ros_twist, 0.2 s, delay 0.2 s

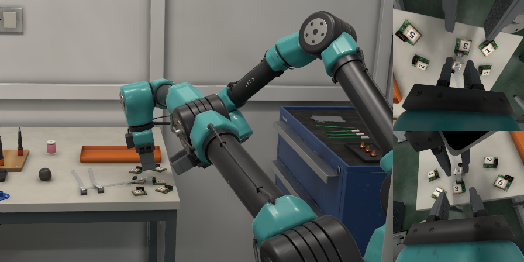R 709 -200 54, 55 63 -54, 75 -66 -1, 44. L 765 -142 57, -13 -15 -98, -76 65 0, 27. Camera -439 1004 606, 64 -72 -26, -74 -67 3

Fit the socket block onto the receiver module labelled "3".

right_twist: {linear: {x: -0.066, y: -0.077, z: 0.067}, angular: {x: 0.00, y: 0.00, z: 0.00}}
right_gripper: {position: 0.044}
left_twist: {linear: {x: -0.001, y: 0.000, z: 0.083}, angular: {x: -0.03, y: -0.06, z: -0.02}}
left_gripper: {position: 0.027}
